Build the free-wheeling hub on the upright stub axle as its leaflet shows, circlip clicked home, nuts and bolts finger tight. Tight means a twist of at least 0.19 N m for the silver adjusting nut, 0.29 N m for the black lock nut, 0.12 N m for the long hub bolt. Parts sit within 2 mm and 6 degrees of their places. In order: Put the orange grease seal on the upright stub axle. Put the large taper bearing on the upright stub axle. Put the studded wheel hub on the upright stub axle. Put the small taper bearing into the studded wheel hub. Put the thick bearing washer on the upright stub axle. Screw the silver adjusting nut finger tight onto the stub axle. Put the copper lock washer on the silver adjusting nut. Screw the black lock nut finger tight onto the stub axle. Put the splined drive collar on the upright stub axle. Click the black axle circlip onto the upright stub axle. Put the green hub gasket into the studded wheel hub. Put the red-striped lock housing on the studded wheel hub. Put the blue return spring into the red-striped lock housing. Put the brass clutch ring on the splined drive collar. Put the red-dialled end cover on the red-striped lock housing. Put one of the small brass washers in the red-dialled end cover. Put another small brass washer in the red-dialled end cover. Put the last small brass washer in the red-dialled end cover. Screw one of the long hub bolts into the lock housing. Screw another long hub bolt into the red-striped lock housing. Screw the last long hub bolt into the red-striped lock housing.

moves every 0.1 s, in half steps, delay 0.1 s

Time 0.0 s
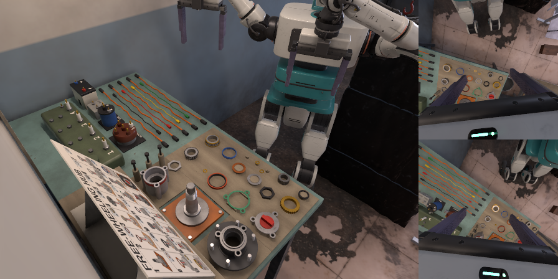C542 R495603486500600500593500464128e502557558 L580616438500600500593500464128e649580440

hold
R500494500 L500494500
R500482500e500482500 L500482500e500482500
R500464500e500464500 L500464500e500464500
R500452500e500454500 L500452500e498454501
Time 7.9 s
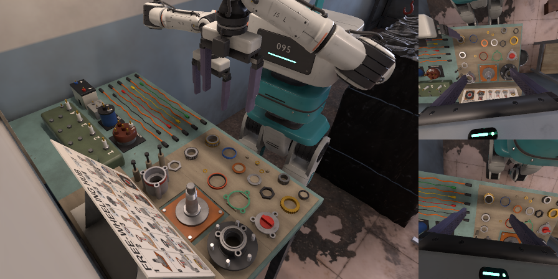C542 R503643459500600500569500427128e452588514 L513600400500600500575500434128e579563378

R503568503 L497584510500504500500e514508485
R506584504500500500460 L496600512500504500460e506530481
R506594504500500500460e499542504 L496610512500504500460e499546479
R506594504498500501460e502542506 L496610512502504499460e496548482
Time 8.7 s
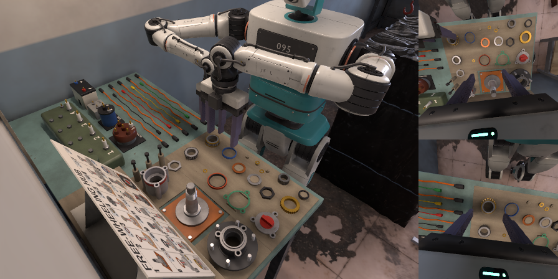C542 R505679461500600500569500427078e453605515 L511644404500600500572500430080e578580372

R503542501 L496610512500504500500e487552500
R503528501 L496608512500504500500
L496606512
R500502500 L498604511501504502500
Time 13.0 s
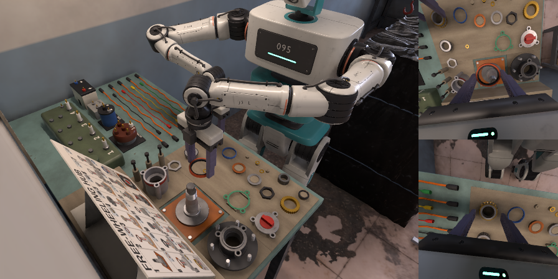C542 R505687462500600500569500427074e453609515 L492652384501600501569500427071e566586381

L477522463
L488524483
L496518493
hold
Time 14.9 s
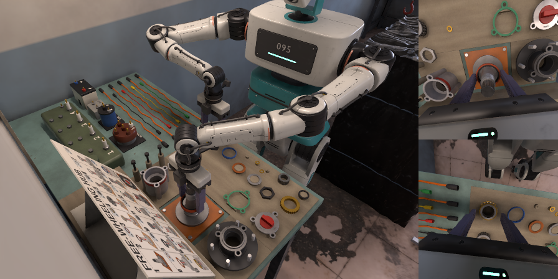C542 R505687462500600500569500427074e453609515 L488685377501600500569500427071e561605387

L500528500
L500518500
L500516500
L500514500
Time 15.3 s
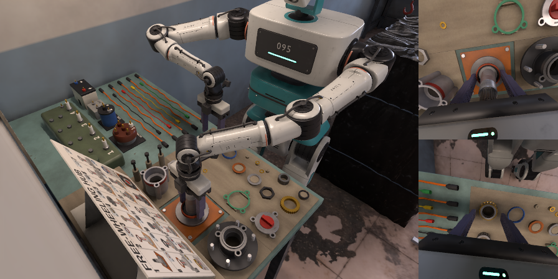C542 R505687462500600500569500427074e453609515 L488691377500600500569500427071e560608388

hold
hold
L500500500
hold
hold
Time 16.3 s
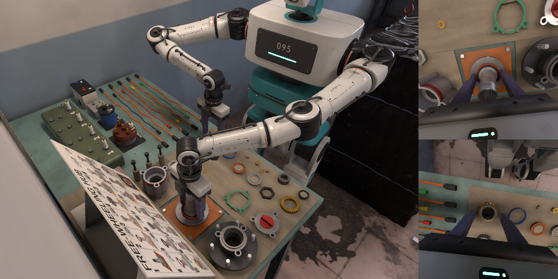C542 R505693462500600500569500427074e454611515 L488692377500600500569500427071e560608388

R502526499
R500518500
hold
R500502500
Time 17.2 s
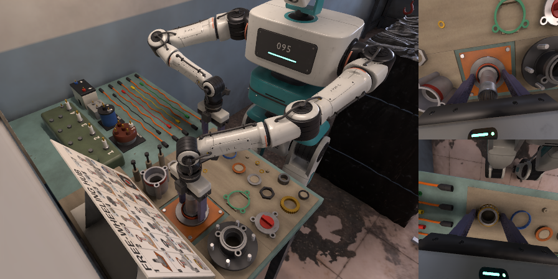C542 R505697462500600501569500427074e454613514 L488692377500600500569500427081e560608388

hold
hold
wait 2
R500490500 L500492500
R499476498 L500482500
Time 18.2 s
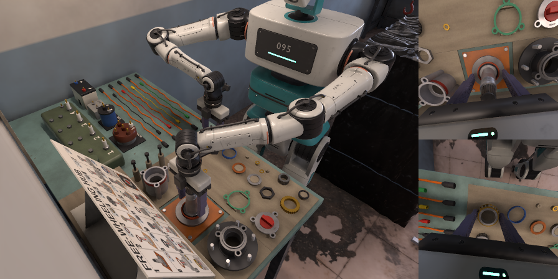C542 R505688457500600501569500427065e453609510 L488682377500600500569500427081e562602385

R481440413e500464437 L500400500
R482444409 L504406499
R481448407 L516422490
R480452405 L533442478e532460470
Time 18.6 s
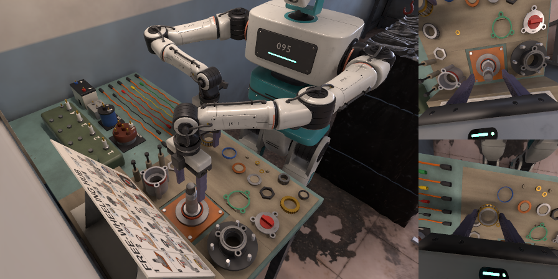C542 R501675439500600501569501427065e455602495 L488661377500600500569500427081e564591382

R478454404 L556472460
R478454404 L577496446500500500497
R479456401e525470437 L586512441
R479460401 L586520441
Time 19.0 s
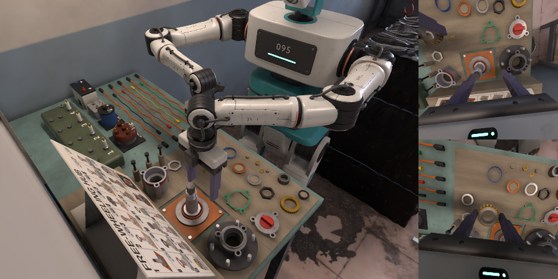C542 R496665418500600501569501427065e460597480 L502656367499600499569500427081e580588369

R479462401 L584526442
R477466402 L582530443
R477468402 L580536443e573512471
R480474403496500501500 L574540450
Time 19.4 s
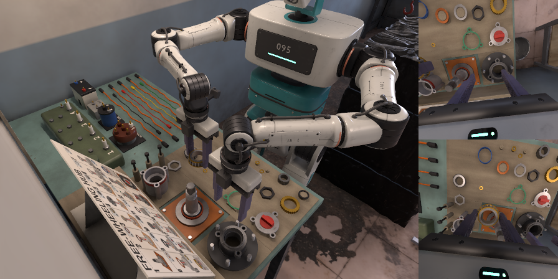C542 R492657396501600502569501427065e470593464 L520662355499600499569500427078e597591361

R481486413 L558542459
R482498430 L543544471
R486508454 L526536483
R492514475 L512526492
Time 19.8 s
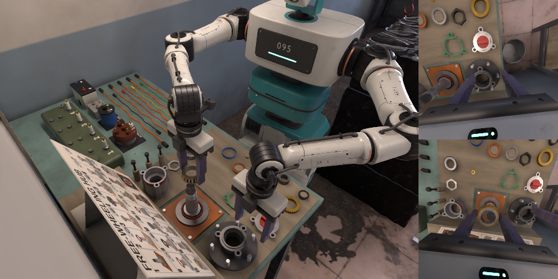C542 R488655379501600501569500427065e482592453 L532671347500600500569500427078e606595359

R495512491 L503512497
hold
hold
hold
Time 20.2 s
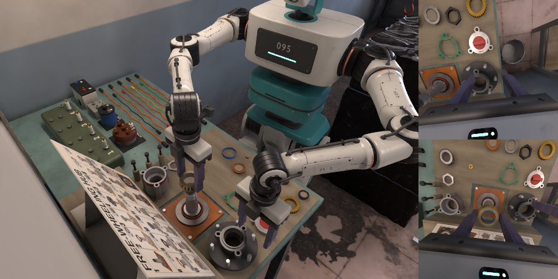C542 R488657377500600500569500427065e483593452 L532674346500600500569500427078e606596359

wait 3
R500516500
R502536499
R502560499
R499572498
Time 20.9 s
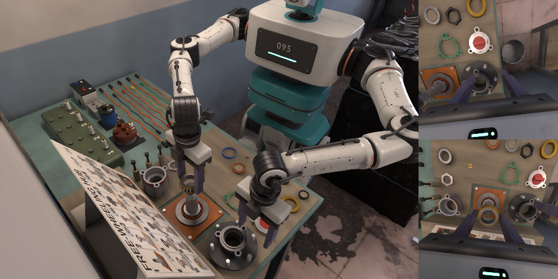C542 R488662377500600500569500427065e483597452 L532674346500600500569500427078e606596359

R500572500
R500560500e505524496
R500542500
R499526498
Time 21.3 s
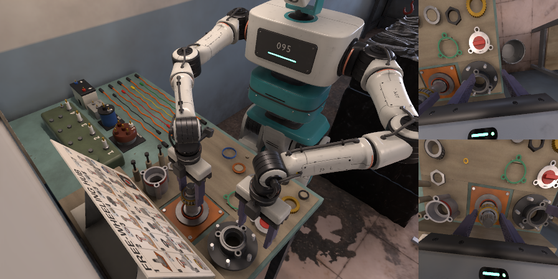C542 R488677377500600500569500427065e484603452 L532674346500600500569500427078e606596359

R500528500
R500538500
R500542500
R500540500
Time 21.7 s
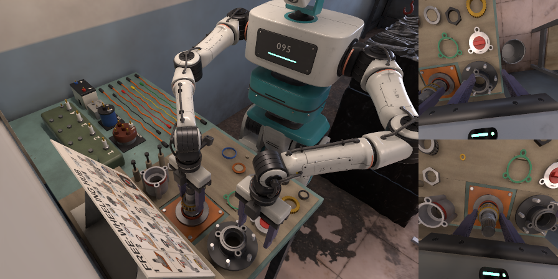C542 R488684377500600500569500427065e486607451 L532674346500600500569500427078e606596359

R500530500
R500520500
hold
R500502500
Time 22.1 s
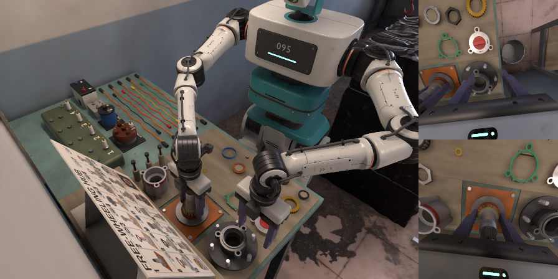C542 R488690377500600500569500427065e487610451 L532674346500600500569500427078e606596359

hold
hold
R500500500
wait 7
R500500500500500500514
R500500500500500500510
hold
hold
hold
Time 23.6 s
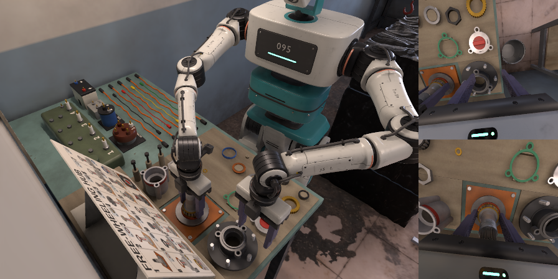C542 R488690377500600500569500427070e487610451 L532674346500600500569500427078e606596359

hold
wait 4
R500498500
R500492500
R500478500
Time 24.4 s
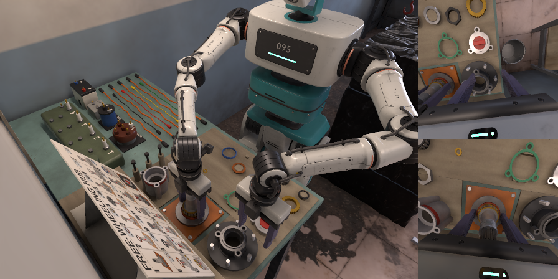C542 R488690377500600500569500427075e487610451 L532674346500600500569500427078e606596359

R500456500
R500434500 L499498503
R500412500 L489492512
R500400500 L480490522
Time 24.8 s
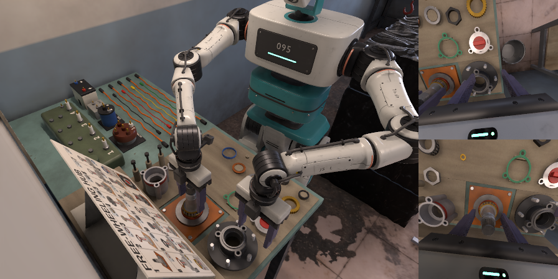C542 R488676377500600500569500427075e484603452 L531673347500600500569500427078e605596359

R500400500 L472498529
R501412508e489452504 L470506531
R500434536e462462532 L480512522
R497458566e438482555 L489514512
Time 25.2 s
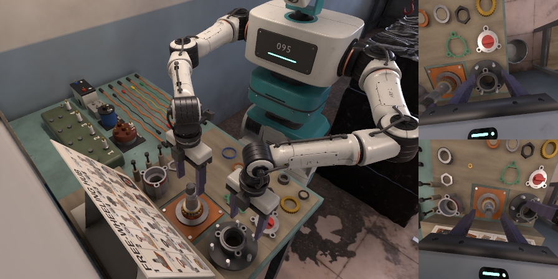C542 R488657380499600499569500427075e479593455 L526674353500600500569500427078e600597360

R495488590e428498573 L496510506
R495512603501500497490e427508588
R494528608
R494534606
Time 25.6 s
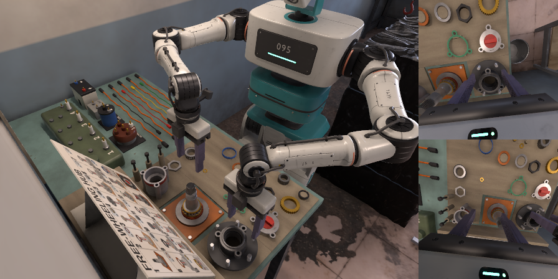C542 R486656398500600499569499427075e467593468 L525675353500600500569500427078e600598360

R496542605
R497546602
R497552598
R496558594
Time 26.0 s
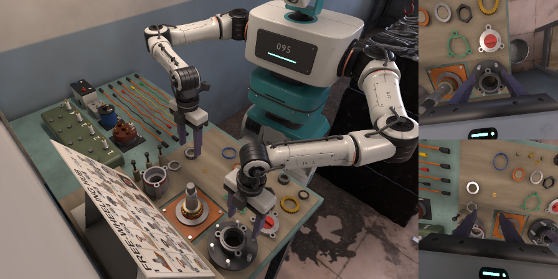C542 R485667423500600499569499427065e455600492 L526675354500600500569500427078e600597360

R496564588
R497566577
R498564558e497520552
R498556539e500514532
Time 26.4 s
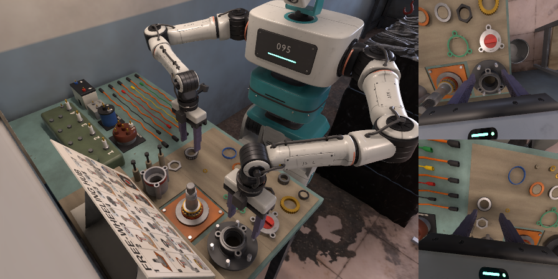C542 R484681439500600500569499427065e453605508 L525675354500600500569500427078e600597360

R499542522
R499528509
R501514502
hold
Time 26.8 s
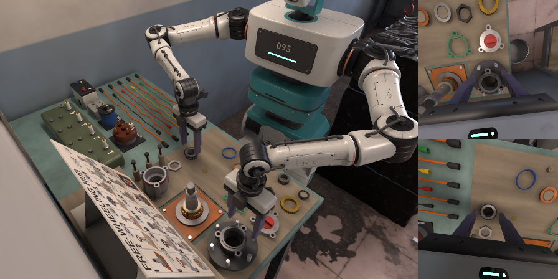C542 R484687442500600500569500427065e453608510 L526675354500600500569500427078e600597360

hold
L500502500
L497520499
L497540499
L497554499
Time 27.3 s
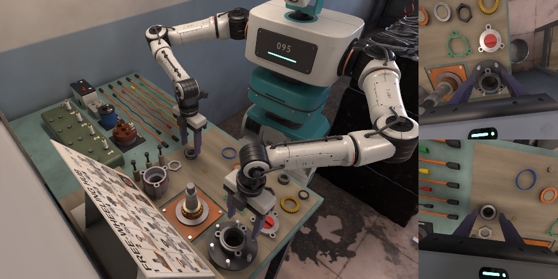C542 R484687442500600500569500427065e453608510 L525678353500600500569500427078e599599361

L500556500
L500544500
L500528500
L500514500
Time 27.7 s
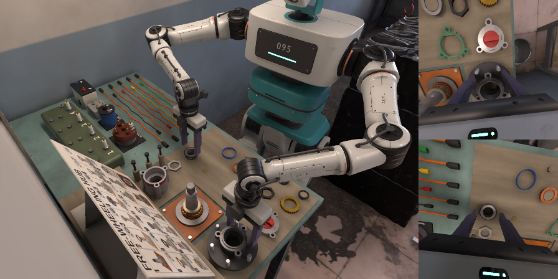C542 R484687442500600500569500427065e453608510 L525688353500600500569500427078e598604361

hold
hold
L500498500500498500466
hold
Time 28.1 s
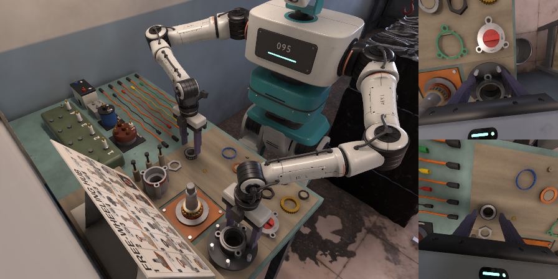C542 R484687442500600500569500427065e453608510 L525690353500600500569500428078e598605361

hold
L500500500
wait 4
L500490500
L500476500
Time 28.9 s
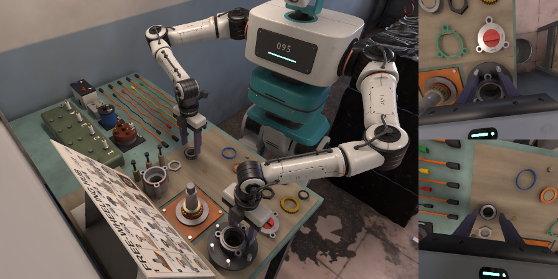C542 R484687442500600500569500427065e453608510 L525689353500600500569500428057e598605361

L500452500e501470496
L496424499
R501498502 L487396498
L488374502
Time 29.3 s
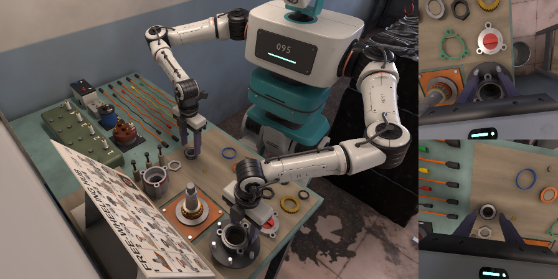C542 R484687442501600500569500427065e453608510 L526681354503600502569499428057e598599361

L485370507
L480374515e492444503
L468384530498502505500e480450509
L453394541e463454517
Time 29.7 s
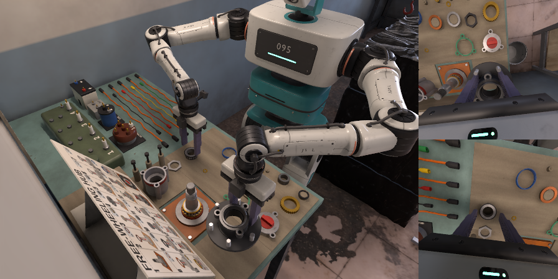C542 R484687442500600500569500427065e453608510 L523658356502600502569500428057e595589362

L438416555e450458526
L430438566e441466533
L426462574e433482538
L425482572e434490542
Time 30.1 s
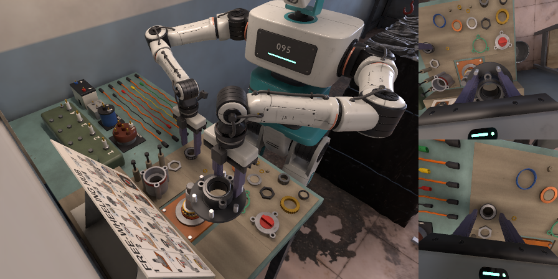C542 R484687442501600500569500427065e453608510 L510644369502600502569500427057e581583369

L435500562e441500539
L447508550e456506532
L465508533e475500521
L479504520e485502511
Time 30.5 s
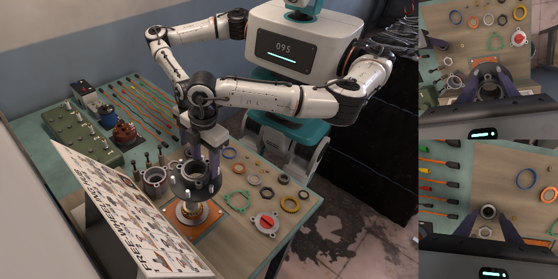C542 R484687442501600500569500427065e453608510 L496647382502600502569500427057e570585377

L492496507e499496503
L496488501e506490498
Le507492496
hold
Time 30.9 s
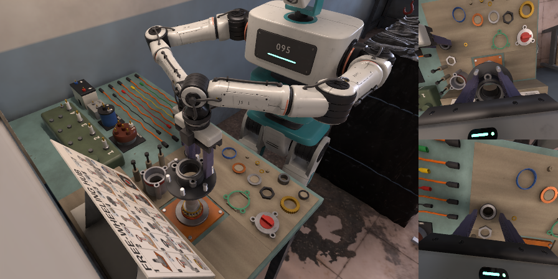C542 R484687442501600500569500427065e453608510 L495650384502600502569500427057e569586378

L500484500494500506500
hold
hold
L499484498
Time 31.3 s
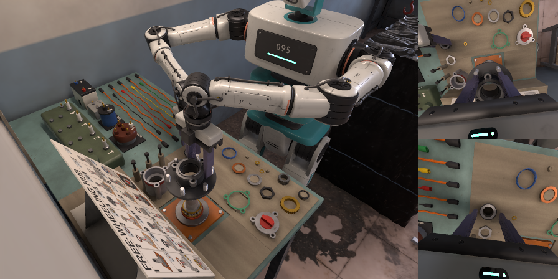C542 R484687442501600500569500427065e453608510 L495649384501600501569500427057e569586377

L500484500495500504500
hold
L498484501
L497484499496500506500
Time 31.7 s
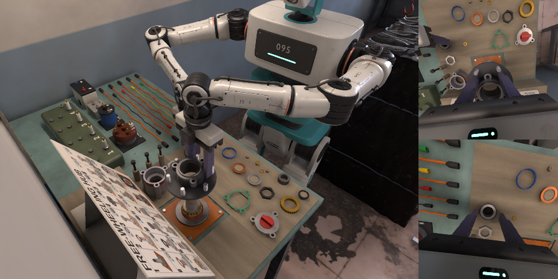C542 R484687442501600500569500427065e453608510 L495649384501600500569500427057e569585377

hold
hold
hold
hold
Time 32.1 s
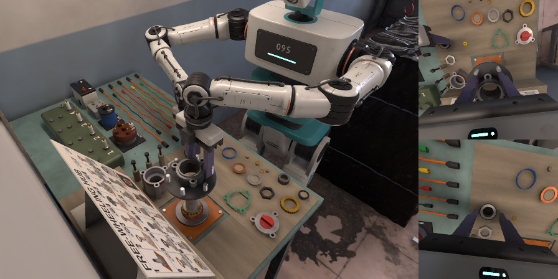C542 R484687442501600500569500427065e453608510 L495649383500600500569500427057e570585377

hold
L498482501
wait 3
L500502500
L497522499e497510499
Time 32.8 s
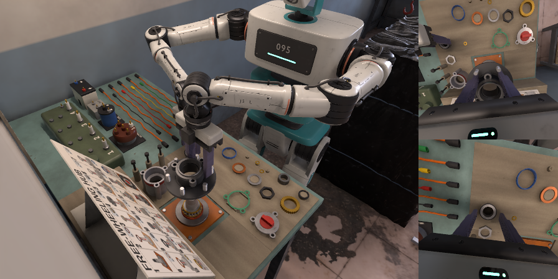C542 R484687442501600500569500427065e453608510 L494650383500600500569500427057e570586377

Re501500502 L499550498e495526498
L498564501e497534499
Re500494500 L501570502e499534496
Re500496500 L502570499e498536501
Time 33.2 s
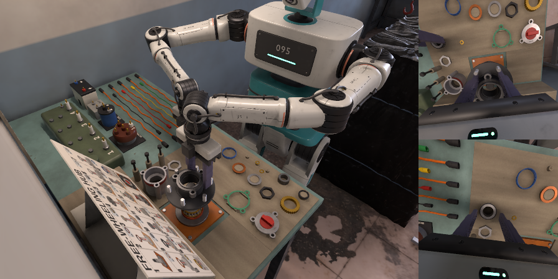C542 R484688442501600500569500427065e453609510 L494667383501600500569499427057e569595377

Re500496500 L499554498e497526503
Re498504501 L501546502e498524505
Re498500501 L499524503e497514503
Re498500501 L498510501e499506503
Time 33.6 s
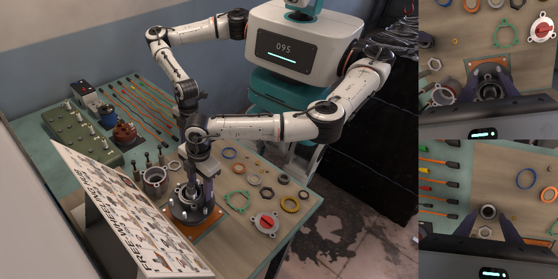C542 R484687442501600500569500427065e453608510 L494680383501600500569500427057e568601378

Re498500501 L499504498e498502501
L500506500
L500504500
L498500501
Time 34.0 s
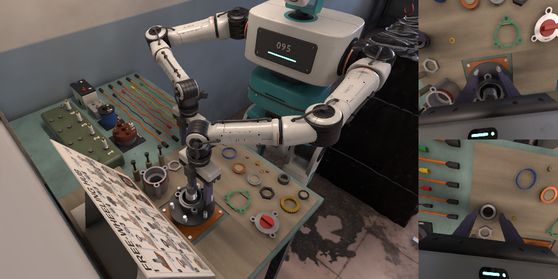C542 R484687442501600500569500427065e453608510 L494684383500600500569500427057e569603378

L500494500e495496504
Le494494502
Le494494502
Le494494502
Le494494502
Le494494502
R501500502 L500500500500500500521e494494502
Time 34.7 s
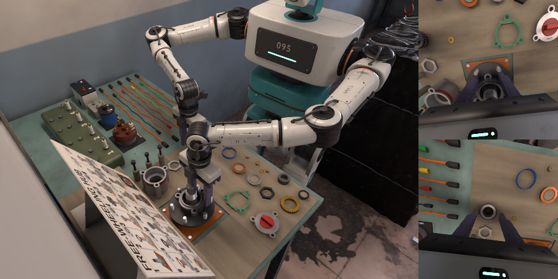C542 R484687442501600500569500427065e453608510 L494685383500600500569500427057e569604378

R501514502e499502498
R501528502
R500530500
R501522502
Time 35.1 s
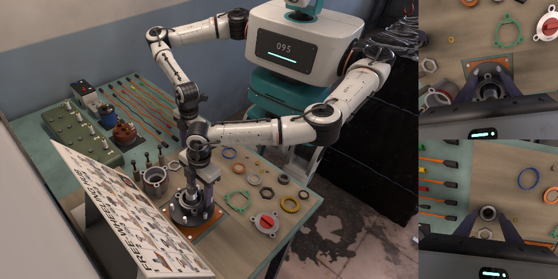C542 R484692442500600500569500427065e454610509 L494684383499600500569500427078e568603378

hold
R500502500
R500500500501500502481
hold
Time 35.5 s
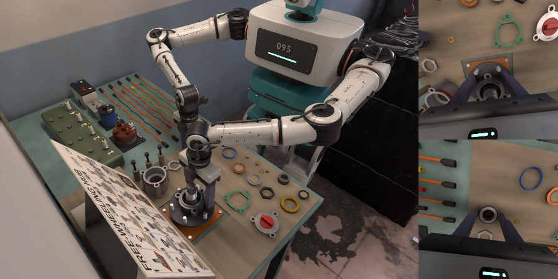C542 R484693442500600500569500427065e454610509 L494685383500600500569500427078e568603378

hold
hold
hold
hold
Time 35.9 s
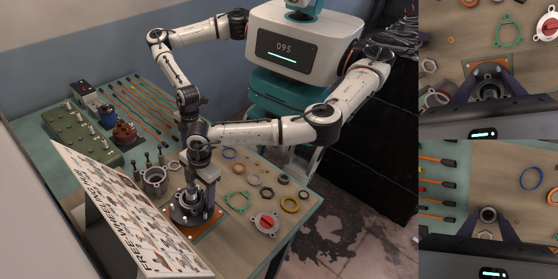C542 R484693442500600500569501427056e454610509 L494685383500600500569500427078e568603378

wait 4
L500502500
hold
hold
hold
L500490500
L500478500
